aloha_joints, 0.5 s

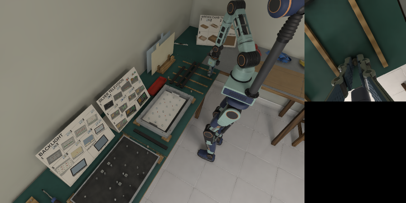R joints 44 49 2 128 -28 3 0, 287 -229 12, 0 0 -100, -25 -97 0, 12. Torso joints 446. Base. Camera 8 1225 1226, 35 -55 -76, -84 -54 0
[0.764, 0.858, 0.036, 2.237, -0.481, 0.056, -0.007, 0.09, 0.446, 0.000, 0.000, 0.000]

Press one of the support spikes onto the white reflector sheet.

[0.773, 0.632, 0.141, 2.315, -0.429, 0.227, 0.048, 0.00, 0.445, 0.000, 0.000, 0.000]
